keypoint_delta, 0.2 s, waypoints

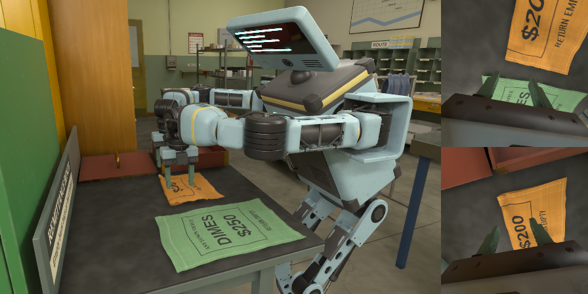R -194 380 1042, 0 100 0, 93 0 37, 62. L -125 380 853, 0 100 0, 93 0 36, 62. Base. Camera 468, 0 29 96, 100 -1 0

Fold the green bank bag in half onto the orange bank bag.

R531502458501501499500499502 L534502460501499502502501499 B500500500
